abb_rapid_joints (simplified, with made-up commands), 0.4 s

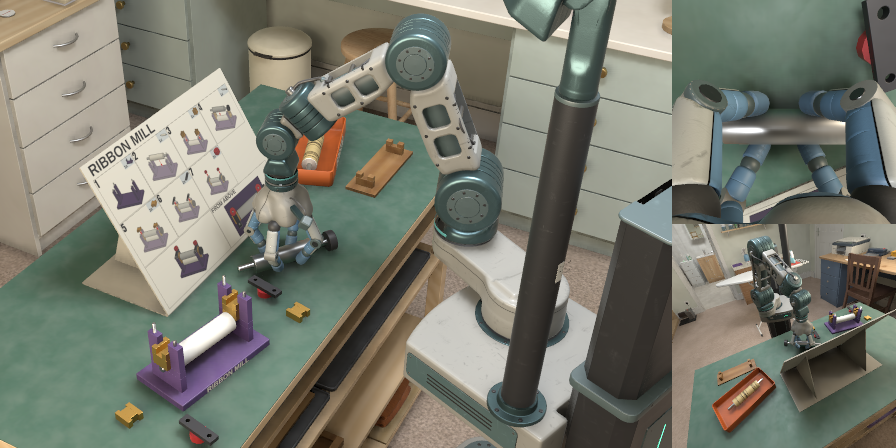R joints 9 -47 16 120 1 45 6, 488 168 23, 0 -2 -100, 86 51 -1, 47, tips 0 -32 156, 32 0 156, 0 33 157, -34 0 157. Torso joints 509. Base. Camera -579 1028 1090, 59 -55 -59, -67 -74 2
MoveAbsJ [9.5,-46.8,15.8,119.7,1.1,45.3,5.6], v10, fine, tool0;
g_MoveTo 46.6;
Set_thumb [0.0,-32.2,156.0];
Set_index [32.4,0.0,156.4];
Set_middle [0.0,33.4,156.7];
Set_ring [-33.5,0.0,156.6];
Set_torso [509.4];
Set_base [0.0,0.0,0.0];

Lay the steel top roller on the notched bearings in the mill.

MoveAbsJ [8.3,-46.4,7.8,115.2,1.4,57.7,3.8], v200, fine, tool0;
g_MoveTo 31.8;
Set_thumb [0.0,-16.2,150.0];
Set_index [8.0,0.0,144.7];
Set_middle [0.0,6.6,144.4];
Set_ring [-6.8,0.0,144.2];
